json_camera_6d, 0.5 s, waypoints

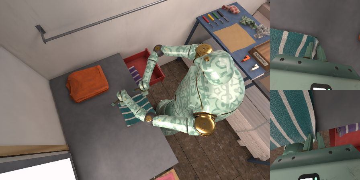R 68 30 1261, -3 34 94, -44 -85 30, 16. L -131 116 1226, -18 36 92, -43 -87 26, 16. Base. Camera 1996, 1 -37 -93
{"right": {"position": [0.068, 0.030, 1.261], "rotation": [-0.896, 0.408, -0.175, -0.443, -0.846, 0.296], "gripper": 0.016}, "left": {"position": [-0.131, 0.116, 1.226], "rotation": [-0.884, 0.349, -0.310, -0.431, -0.865, 0.256], "gripper": 0.016}, "base": [0.000, 0.000, 0.000]}

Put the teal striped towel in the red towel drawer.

{"right": {"position": [0.053, -0.007, 1.249], "rotation": [-0.868, 0.457, -0.197, -0.468, -0.884, 0.010], "gripper": 0.019}, "left": {"position": [-0.136, 0.088, 1.210], "rotation": [-0.850, 0.463, -0.250, -0.464, -0.884, -0.059], "gripper": 0.021}, "base": [0.000, 0.000, 0.001]}
